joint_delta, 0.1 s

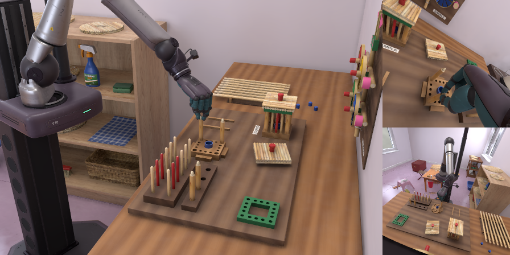R joints -42 27 1 110 -68 27 98, 475 293 125, 5 0 -100, 100 4 5, 0, tips 14 37 123, 16 55 125, 7 44 64, -10 41 57, -21 41 52. Torso joints 671. Base. Camera 1224 -633 684, -58 68 -45, 76 65 0

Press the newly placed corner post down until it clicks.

R506491509499519509477500t503509497i502489496m500501500r499501499l500500500 B500500500
